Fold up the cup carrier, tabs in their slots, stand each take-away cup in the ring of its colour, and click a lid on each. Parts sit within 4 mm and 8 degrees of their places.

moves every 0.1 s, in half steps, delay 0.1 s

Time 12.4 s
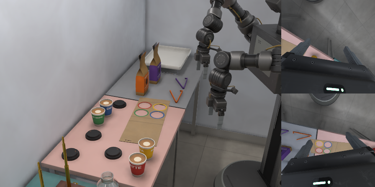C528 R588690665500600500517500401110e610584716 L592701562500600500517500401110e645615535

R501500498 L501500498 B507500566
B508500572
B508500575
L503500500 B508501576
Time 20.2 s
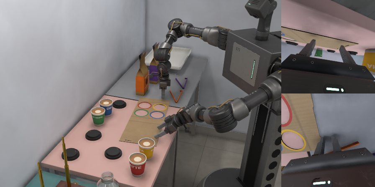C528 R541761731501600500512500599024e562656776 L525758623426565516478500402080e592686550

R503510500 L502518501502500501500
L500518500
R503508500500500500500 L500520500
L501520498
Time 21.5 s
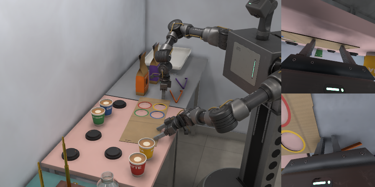C528 R541760730493600502513499599023e563657777 L524759624424562517478500402080e592688551

R495426482501512523500
R496414475501518513500
R495410469499518504500e479456481
R490406461500510500500e474440474
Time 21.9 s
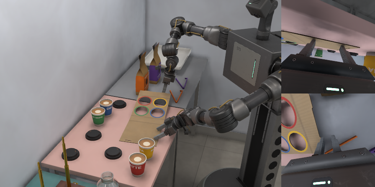C528 R541746728480598505522500597023e564653778 L525759624424562517478500402080e592688551

R485406455e471424465
R484408447497500500500e474416460
R480414437494500501500e478418455
R480424427489498502500e486426461
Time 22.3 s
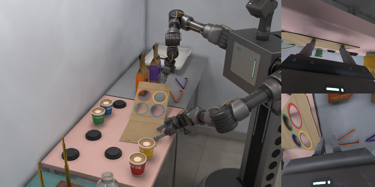C528 R540726720480598505527500596023e559638771 L525759624424562517478500402080e592688551

R477432418483496503500
R474442408472494502500
R471454399463492501504
R470468396454490499500
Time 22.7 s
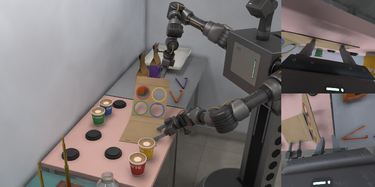C528 R536711703478597492524513596023e557627765 L525759624424562517478500402080e592688551

R472478394449490496515
R472492394443490494500e507546525
R473504396439492496511e507556525
R475516397438494501500
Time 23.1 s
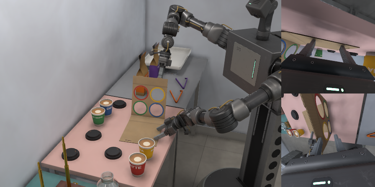C528 R531706681483589457518546587038e558633769 L525759624424562517478500402080e592688551

R474522398441496505503
R473528400440498509500
R473530403446500511500
R474534408457500509500
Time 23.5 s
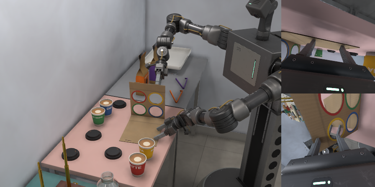C528 R526710659483561423513579560052e556648769 L525759624424562517478500402080e592688551

R478534413470500508495e461560444
R480530417482500505500
R481526423492500501493
R480526427
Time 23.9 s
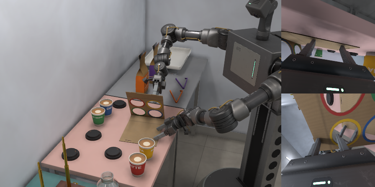C528 R521716640480540411509591540047e548661758 L525759624424562517478500402080e592688551

R482530431
R484534432
R484538435500502500496
R484542440e482526436
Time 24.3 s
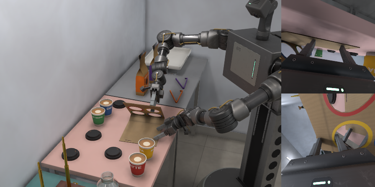C528 R518722626480539410508592539046e541668744 L525759624424562517478500402080e592688551

R485542445501500498500
R489534460504500498500
R493522475506500499467
R495512489
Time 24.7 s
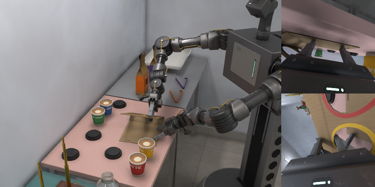C528 R516730615480541411509591540042e538673732 L525759624424562517478500402080e592688551

hold
hold
L502524497
R497502498
